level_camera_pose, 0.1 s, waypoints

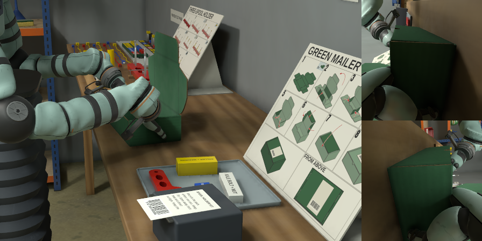R -45 423 1292, 53 77 35, -41 -13 90, 5, tips 14 32 103, 18 49 104, 3 49 104. L -117 423 1490, 64 76 6, -28 16 95, 4, tips 17 -30 104, 16 -47 104, 4 -48 105. Base. Camera 446, 0 29 96, 100 0 0
R489606573553577535459487590005t500500500i500500500m500500500 L471606623564576506472516595004t500500500i500500500m500500500 B500500500

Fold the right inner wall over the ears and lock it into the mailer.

R488606574555575536458488590000t501517494i499492497m500494498 L471607623567574508472515595000t498478491i500512495m500507496
